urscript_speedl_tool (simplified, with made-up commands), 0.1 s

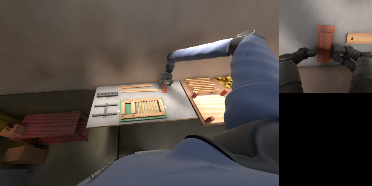R 290 788 757, 0 100 0, -100 0 4, 45, tips 0 -35 158, 15 32 160, -15 32 160. Base. Head -15 50. Camera 837, 0 78 63, 100 0 0

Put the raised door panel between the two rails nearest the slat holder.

speedl(in_tool([-0.006, -0.007, 0.070, 0.00, 0.00, 0.00]), a=5)
rq_move(179)
set_thumb([0.000, 0.000, 0.000])
set_index([0.000, 0.000, 0.000])
set_middle([0.000, 0.000, 0.000])
set_base([0.000, 0.000, 0.00])
set_head([0.00, 0.00])
